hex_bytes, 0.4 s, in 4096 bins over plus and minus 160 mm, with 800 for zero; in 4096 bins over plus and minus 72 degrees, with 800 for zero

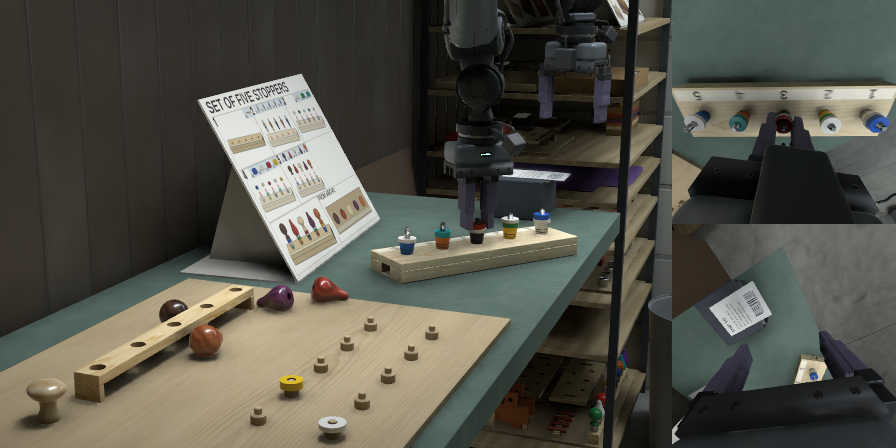R 413 238 1811, 0 100 0, 76 0 -65, 94. L 216 371 1565, 0 100 0, 96 0 29, 24. Base. Camera 439, 0 23 97, 100 1 0

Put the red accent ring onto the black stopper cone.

8008008008008008000008008008008008008009E9800800800
